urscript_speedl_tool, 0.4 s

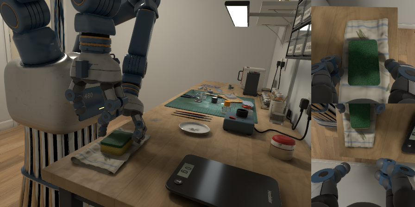R -117 132 422, 0 100 0, 93 0 -36, 50, tips 0 -38 116, 15 36 117, -15 35 117. L -83 244 565, -10 84 -53, -97 4 25, 85, tips 0 55 115, 15 -53 117, -15 -53 118. Camera 287, 2 25 97, 100 -8 0

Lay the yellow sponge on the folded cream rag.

speedl(in_tool([0.000, 0.000, 0.000, 0.00, 0.00, 0.00]), a=5) # right
rq_move(142) # right
set_thumb([0.000, 0.000, 0.000]) # right
set_index([0.000, 0.000, 0.000]) # right
set_middle([0.000, 0.000, 0.000]) # right
speedl(in_tool([0.020, -0.010, -0.171, 0.00, 0.00, 0.00]), a=5) # left
rq_move(63) # left
set_thumb([0.000, 0.000, 0.000]) # left
set_index([0.000, 0.000, 0.000]) # left
set_middle([0.000, 0.000, 0.000]) # left
